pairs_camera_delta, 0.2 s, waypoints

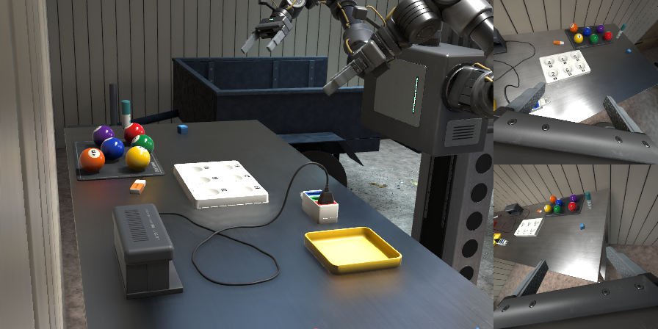R 33 -361 1885, -55 75 -38, -65 -9 76, 110. L 184 -171 1287, -74 57 37, 25 -28 93, 110. Base. Camera 470, 3 -95 -31

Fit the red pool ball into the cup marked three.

R: position x=+0 y=+0 z=+0 | L: position x=+0 y=-1 z=+0 | base forward=+20 left=-1 turn_left=-6.4
